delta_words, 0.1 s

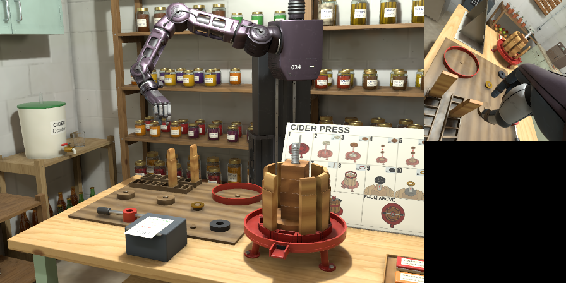R -177 278 1586, 5 100 -7, 68 -8 -73, 14, tips 13 21 105, 12 58 105, 6 37 62, -8 33 55, -18 33 50. Base. Camera 526, 0 22 98, 100 2 0

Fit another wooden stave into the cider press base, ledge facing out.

R right 56 down 28 away 7 tipnear 1 ccw 13 tipright 1 close 1t500500500i500500500m500501500r500500500l500501500 B500500500
